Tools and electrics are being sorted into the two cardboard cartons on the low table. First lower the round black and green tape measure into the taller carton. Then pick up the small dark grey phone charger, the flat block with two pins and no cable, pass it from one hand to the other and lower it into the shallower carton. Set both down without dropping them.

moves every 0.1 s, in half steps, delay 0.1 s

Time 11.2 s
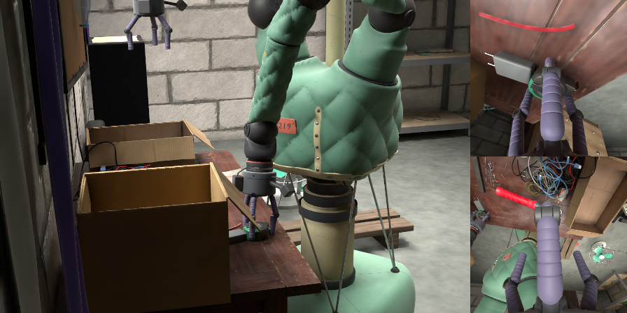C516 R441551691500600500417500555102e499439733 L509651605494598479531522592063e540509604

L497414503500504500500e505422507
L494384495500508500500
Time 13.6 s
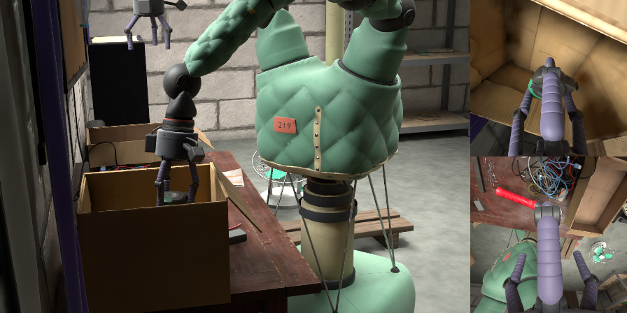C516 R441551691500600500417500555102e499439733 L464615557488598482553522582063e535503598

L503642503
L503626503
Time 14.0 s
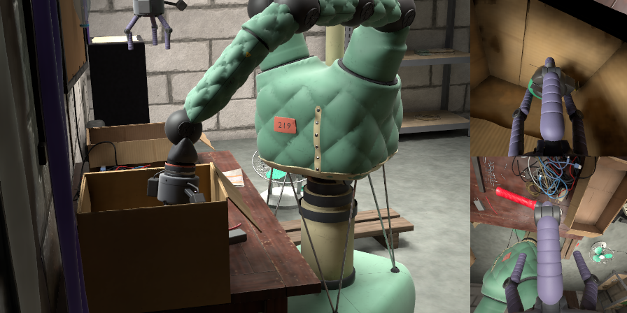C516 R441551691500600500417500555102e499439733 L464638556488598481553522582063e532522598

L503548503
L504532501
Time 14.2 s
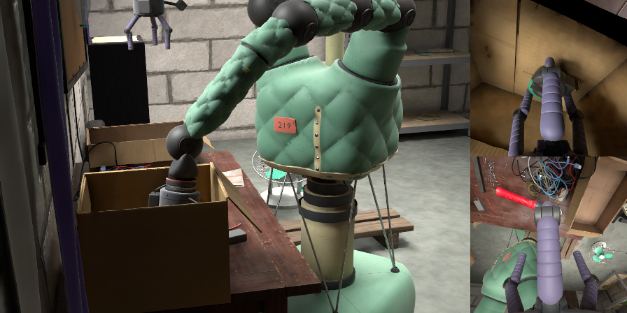C516 R441551691500600500417500555102e499439733 L464645556488597481553522582063e531528598

L502518501
L502508501
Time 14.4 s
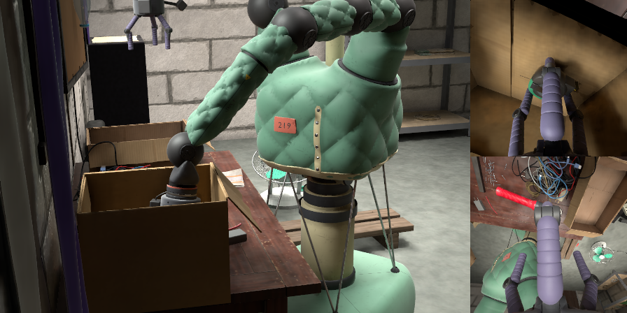C516 R441551691500600500417500555102e499439733 L464648556488597481553523582063e531531598

hold
hold
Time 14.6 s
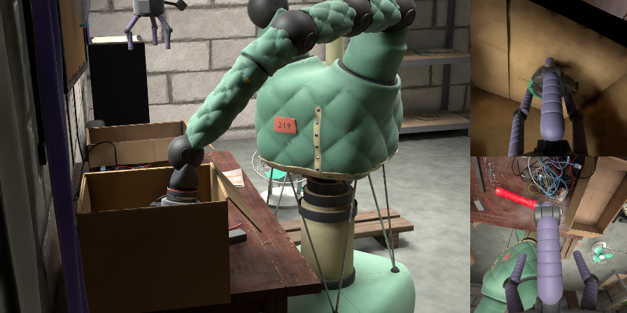C516 R441551691500600500417500555102e499439733 L464649556488597481553523582063e531532599

hold
L502500501500500500515
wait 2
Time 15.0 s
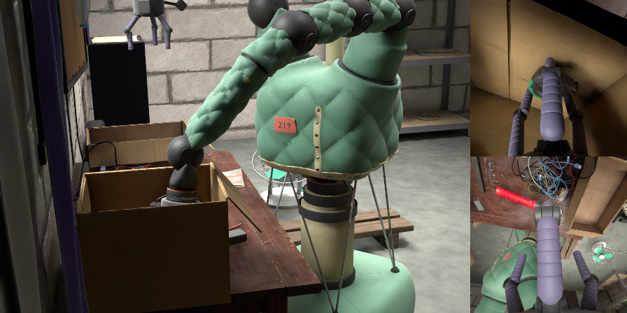C516 R441551691500600500417500555102e499439733 L464649556488597481553523582063e531533599

hold
hold
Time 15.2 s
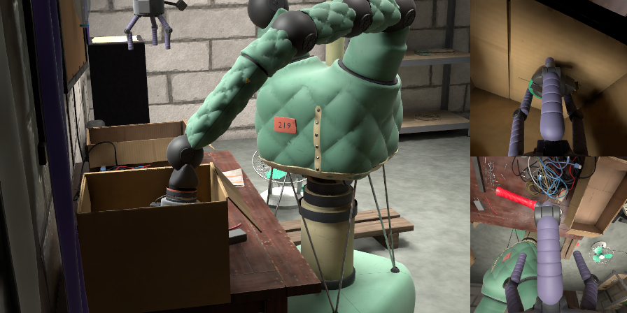C516 R441551691500600500417500555102e499439733 L464649556488597481553522582063e531533599

hold
hold
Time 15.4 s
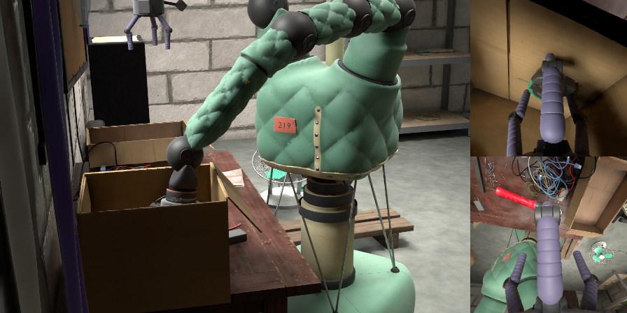C516 R441551691500600500417500555102e499439733 L464650556488597481553522582078e531533599

hold
L502486501
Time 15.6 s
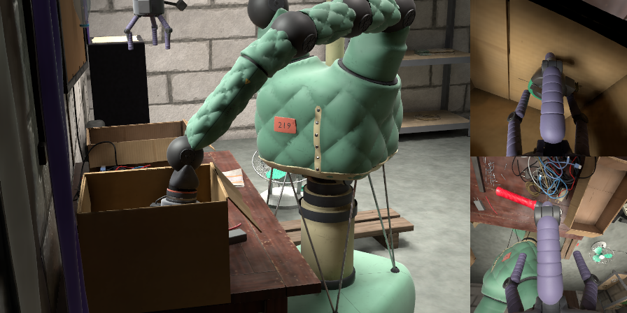C516 R441551691500600500417500556102e499439733 L464649557488597481553523582078e531533599

L502468501
L502436501
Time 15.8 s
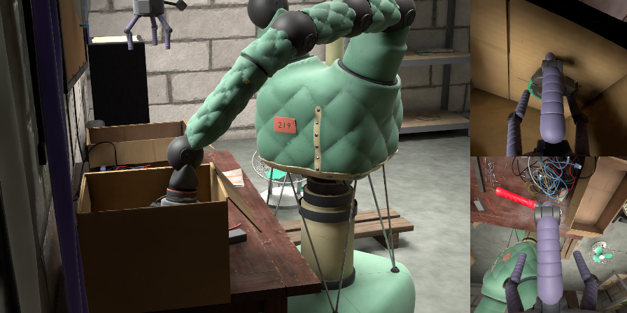C516 R441551691500600500417500555102e499439733 L464648557488597481553522582078e531532599

L503404500
L503378500
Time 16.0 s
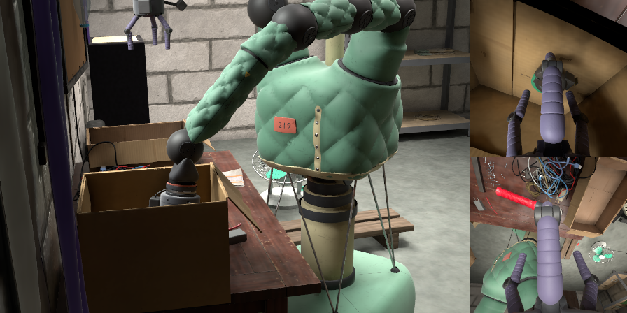C516 R441551691500600500417500555102e499439733 L464644557488597481553523582078e531529598

L504364501
L503354503
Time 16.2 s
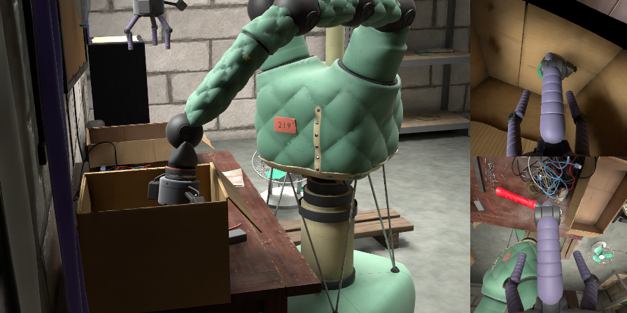C516 R441551691500600500417500555102e499439733 L464635556488597481553523582078e532521598

L504352501503496500500
L504350501504492501500
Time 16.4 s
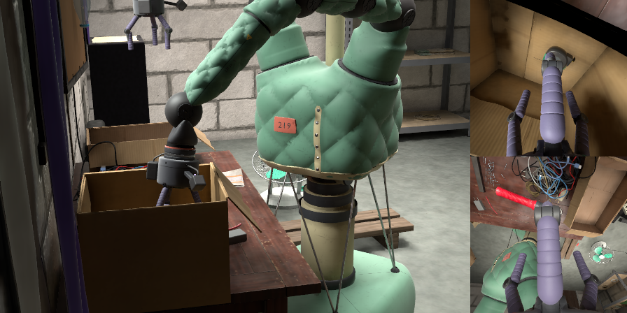C516 R441551691500600500417500556102e499439733 L464623557488597480553523582078e533512598

L503350503506488502500
L514356515507484504486
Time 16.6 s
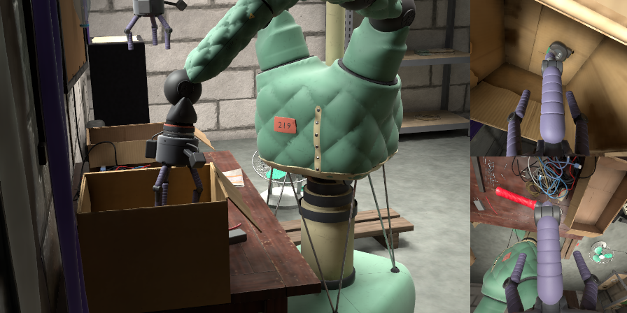C516 R441551691500600500417500556102e499439733 L464612557487597481551523583078e535503598

L530370536507480504500
L552398563507478504500
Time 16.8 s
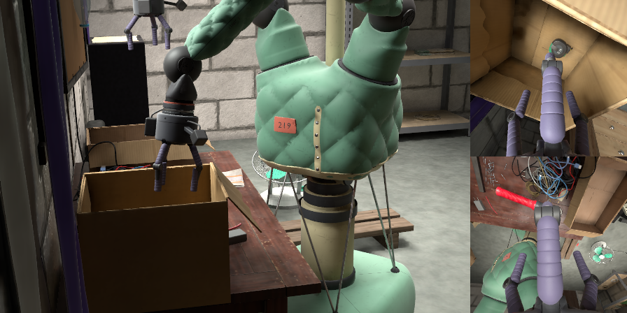C516 R441551691500600500417500555102e499439733 L465601557487598482547522586078e538494600

L572432588509478502500
L586464603509482502500
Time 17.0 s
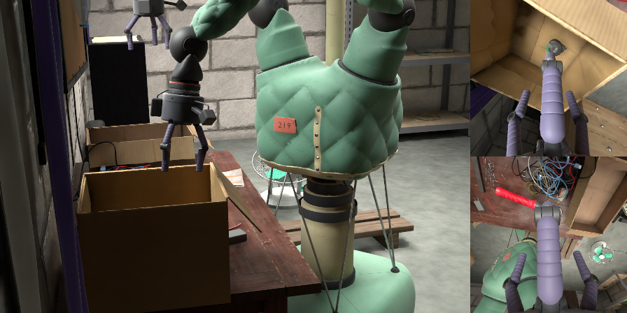C516 R441551691500600500417500555102e499439733 L470591564487598483540521589078e544481603

L592490611509484502500e548420520
L595508613506484502500
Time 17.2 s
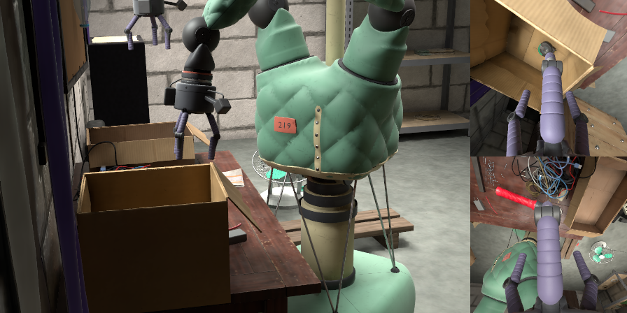C516 R441551691500600500417500556102e499439733 L475590571487598484537520591078e547477604

L595516616506484502500
L594524615506484502500
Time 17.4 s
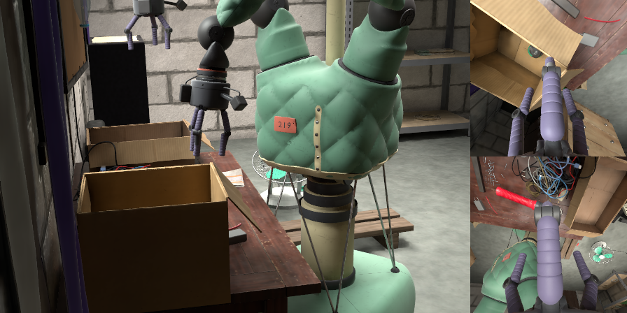C516 R441551691500600500417500555102e499438733 L484591582487598485531519593064e552469607

L592532614509484502500
L588548607509482502500
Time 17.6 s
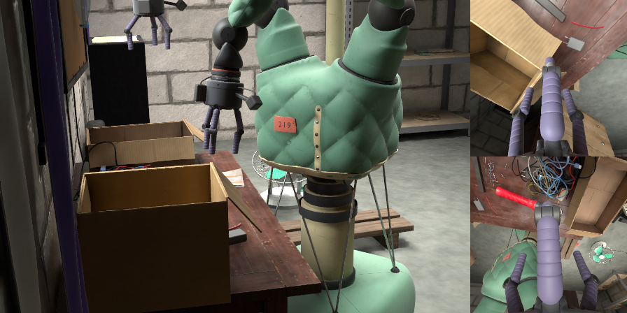C516 R441551691500600500417500555102e499438733 L490593589486598485528518594064e553467608

L581568599509480502500
L569590583507478504500
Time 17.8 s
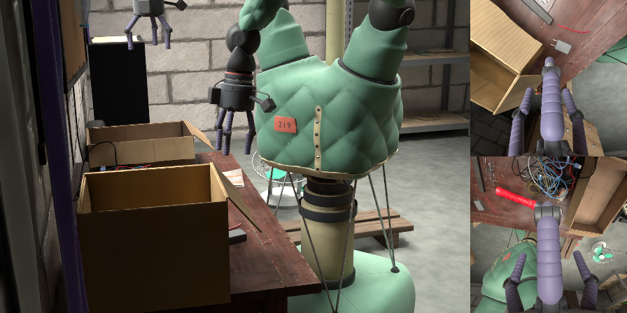C516 R441551691500600500417500556102e499438733 L496597597486598487523516596064e555465609

L553610564509478505500
L533626541509478505500
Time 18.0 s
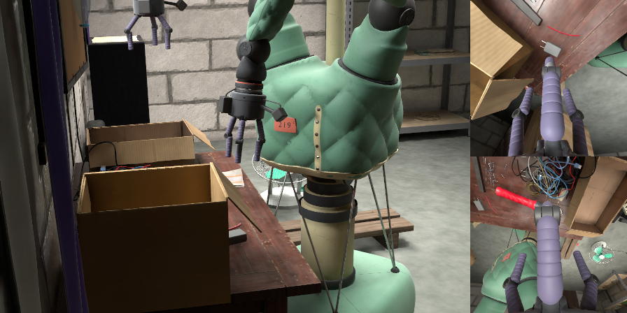C516 R441551691500600500417500555102e499438733 L502604603486598488517515597064e554467610

L516636521509480505500e459618468
L502636504507482504500
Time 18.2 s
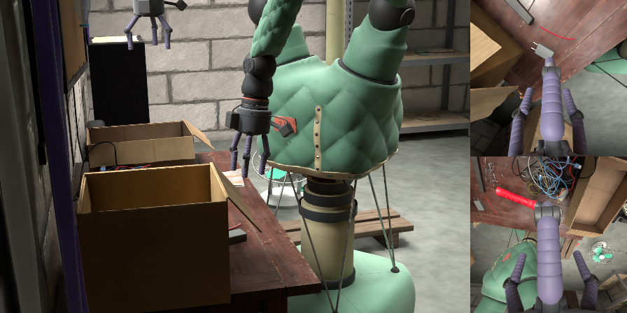C516 R441551691500600500417500555102e499438733 L504615606486598489511512599064e552474608

L494628492505484504500
L490608487505486504500
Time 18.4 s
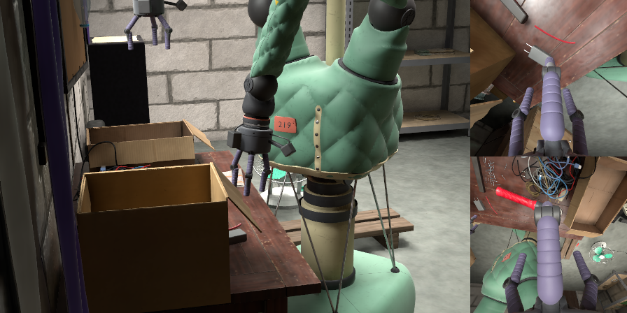C516 R441551691500600500417500555102e499438733 L504629607486599491506510599064e547488604

L492580488
L494550489502494501500
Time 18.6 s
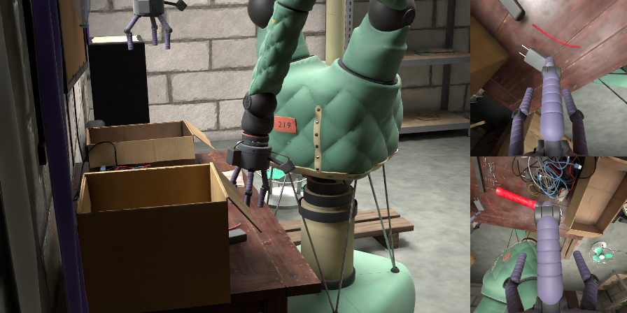C516 R441551691500600500417500555102e499438733 L503635606485599492503509600064e546493603

L497524495
L498508496499498502500
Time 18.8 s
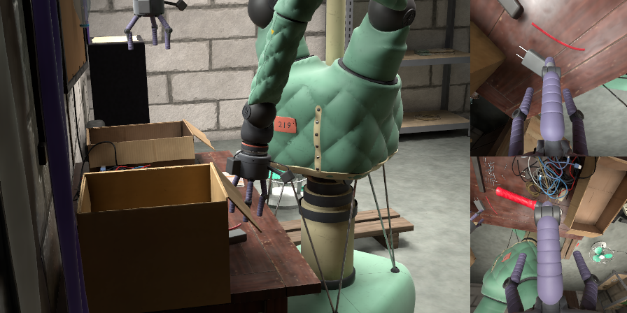C516 R441551691500600500417500555102e499438733 L502640605485599492501508600064e545499602

hold
L501498498
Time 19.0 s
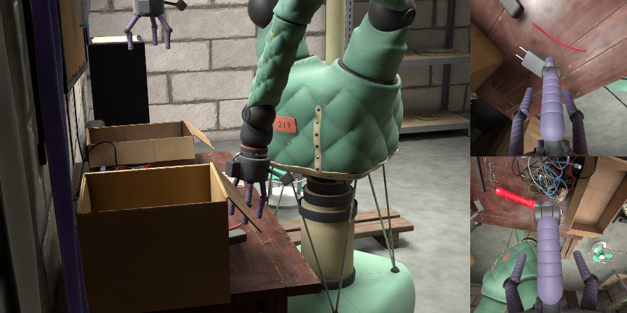C516 R441551691500600500417500555102e499438733 L502640605485598492501509600064e545499602

hold
hold
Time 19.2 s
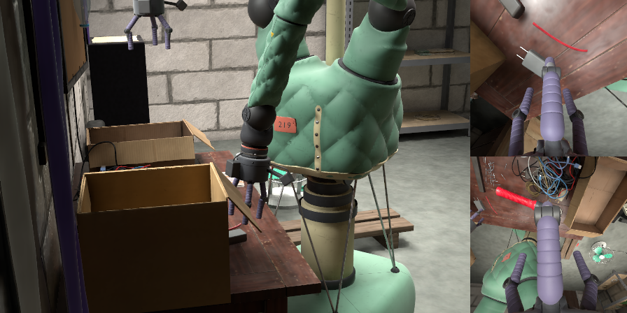C516 R441551691500600500417500556102e499438733 L502640605485598491501509600064e545499602

L500510500
L498524499
L497538497
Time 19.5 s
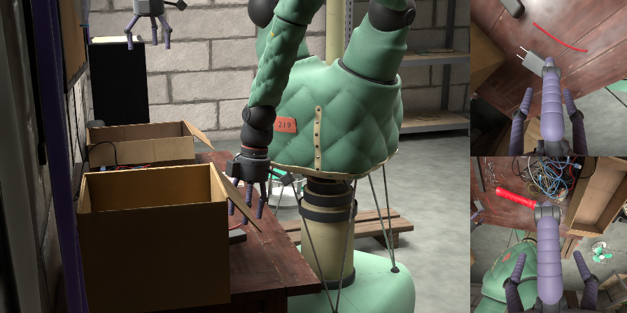C516 R441551691500600500417500555102e499438733 L502641604485598491501509600064e545501602

L495544496
L495542496500500500500
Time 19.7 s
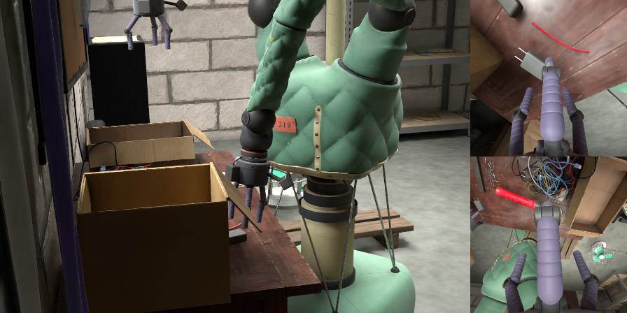C516 R441551691500600500417500555102e499438733 L502644604485598491501509600064e544505601

L496536499
L498522499
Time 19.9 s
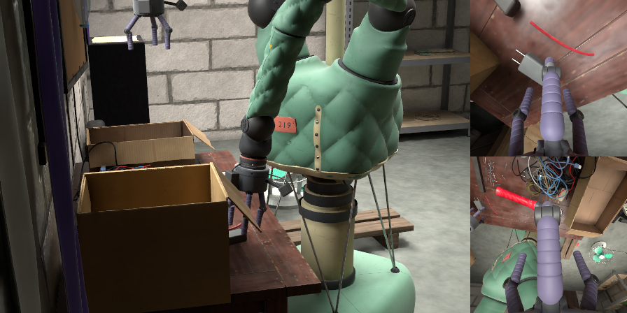C516 R441551691500600500417500555102e499438733 L501647604485598492501509600064e544506601

L500510500
hold
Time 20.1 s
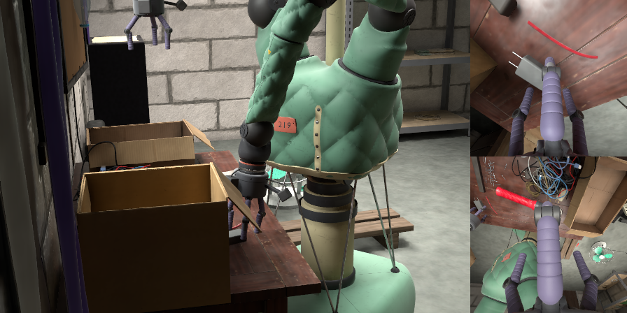C516 R441551691500600500417500555102e499438733 L501650604485599492501509600064e543509601

L500498500500500500466
L502498501
